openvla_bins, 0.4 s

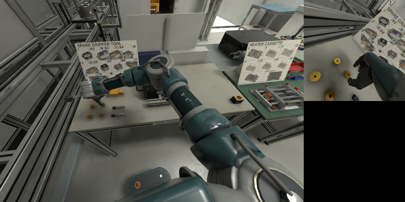R -333 -1 652, -1 60 80, -46 -71 53, 25, tips 15 19 124, 15 75 126, 6 43 74, -10 40 66, -21 39 60. Base. Head -17 52. Camera 1419, 0 -61 -79

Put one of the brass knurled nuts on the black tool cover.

129 130 131 128 128 128 65 128 128 128 128 128 128 128 128 128 128 128 128 128 128 128 128 128 128 128 128
